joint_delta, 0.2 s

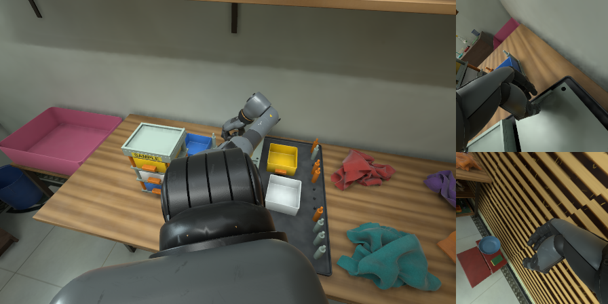R joints -28 54 46 118 76 -79 -9, 380 -562 292, 0 3 -100, 100 6 0, 28, tips 17 24 124, 25 69 125, 6 68 125, -13 41 67. L joints 6 44 36 46 0 -92 108, 213 790 56, 8 -4 -100, 91 -40 9, 20, tips 17 -29 124, 25 -65 125, 6 -64 125, -13 -41 66. Torso joints 708. Base. Head 80 45. Camera 64 80 705, 12 69 -71, 99 -17 0

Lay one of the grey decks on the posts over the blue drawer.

R500500500500500500499499t500500499i500500500r500500499 L505499494480500518506490t500495500i499506500m500505500r500500500 B500500500
